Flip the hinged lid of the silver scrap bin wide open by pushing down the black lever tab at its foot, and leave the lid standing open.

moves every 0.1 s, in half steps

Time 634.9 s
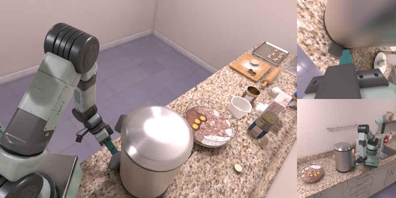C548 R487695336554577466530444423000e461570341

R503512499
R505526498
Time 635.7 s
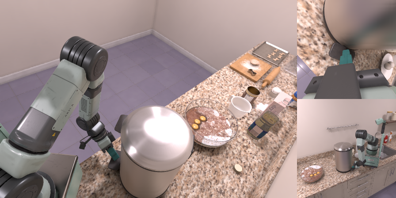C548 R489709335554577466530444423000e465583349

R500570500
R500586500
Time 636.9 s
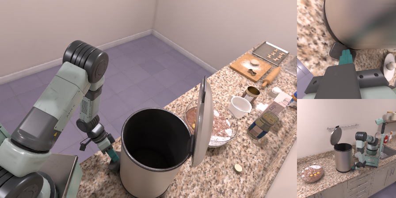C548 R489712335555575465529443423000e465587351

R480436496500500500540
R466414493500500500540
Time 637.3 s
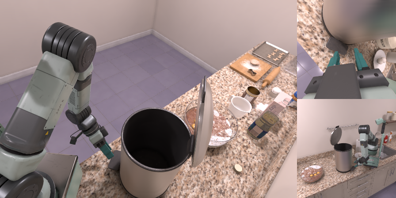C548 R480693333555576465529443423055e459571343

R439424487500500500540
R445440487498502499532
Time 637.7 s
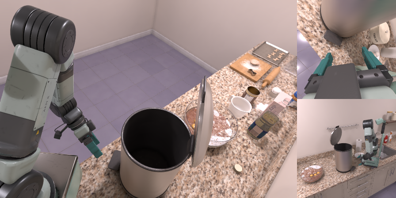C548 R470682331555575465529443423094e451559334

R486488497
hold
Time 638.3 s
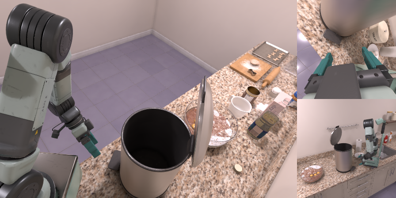C548 R469681330555575465529443423094e450558333

hold
hold
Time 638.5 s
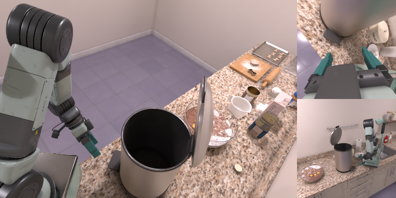C548 R469681330555575465529443423094e450558333

hold
hold
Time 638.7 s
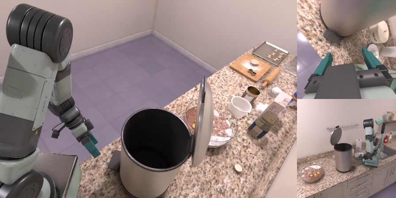C548 R469681330555575465529443423094e450558333

done
